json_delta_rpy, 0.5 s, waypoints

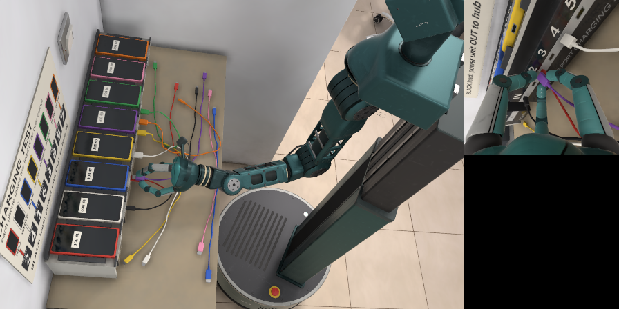R 483 269 71, 86 37 -36, -33 -14 -93, 20, tips 0 -18 152, 16 9 153, -16 9 153. Base. Camera 205 733 1228, 7 -49 -87, -89 -41 17

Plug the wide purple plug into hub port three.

{"arm": {"position": {"x": -1.5, "y": -0.3, "z": -1.0}, "grip": 0.00, "thumb": {"thumb_x": 0.0, "thumb_y": 8.1, "thumb_z": -3.0}, "index": {"index_x": -10.5, "index_y": -5.8, "index_z": -4.9}, "middle": {"middle_x": 10.3, "middle_y": -5.7, "middle_z": -4.8}}, "base": {"forward": 0.1, "left": 0.0, "turn_left": 0.0}}
